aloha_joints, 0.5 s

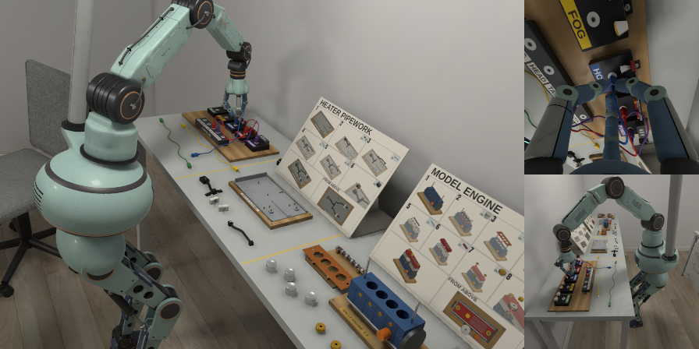R joints -28 42 78 -7 52 79, 509 276 80, 1 -2 -100, 68 -73 2, 13, tips 0 -13 147, 12 7 147, -13 8 146. Torso joints 258. Base. Camera -364 -1293 807, 48 73 -48, 86 -50 9
[-0.494, 0.731, 1.369, -0.124, 0.911, 1.382, 0.09, 0.000, -0.013, 0.147, 0.012, 0.007, 0.147, -0.013, 0.008, 0.146, 0.258, 0.000, 0.000, 0.000]

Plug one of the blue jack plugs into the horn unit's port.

[-0.485, 0.737, 1.357, -0.094, 0.922, 1.354, 0.00, 0.000, -0.004, 0.147, 0.003, 0.002, 0.147, -0.007, 0.004, 0.147, 0.258, 0.000, 0.000, 0.000]
